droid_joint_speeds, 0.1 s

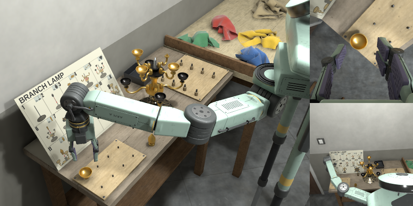R joints -58 102 87 55 82 99 68, 798 324 109, 0 0 -100, -92 -40 0, 55. Torso joints 610. Base. Camera 405 1016 981, 17 -75 -64, -97 -24 2

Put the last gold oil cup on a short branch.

[-0.02, -0.10, 0.06, 0.02, 0.05, -0.11, 0.02, 0.54, 0.000, 0.000, 0.000, 0.00]
